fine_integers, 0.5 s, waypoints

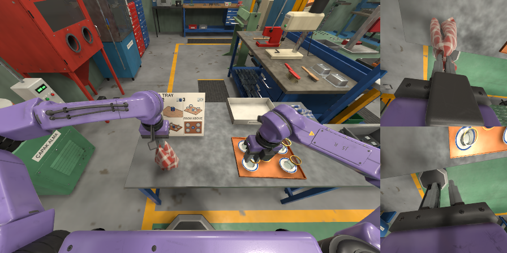R 350 -237 1086, 0 0 -100, 2 -100 0, 27. L 408 123 1095, 1 0 -100, 0 -100 0, 10. Base. Head 0 50. Camera 127 0 1542, 64 0 -77, 0 -100 0
35013,-23682,108576,-31411,-377,51,2658,40776,12314,109543,31398,4,83,974,0,0,0,25,8721

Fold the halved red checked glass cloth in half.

35007,-23690,108575,-31413,-377,52,2658,40773,12311,109554,31400,1,85,503,0,-1,-1,27,8721
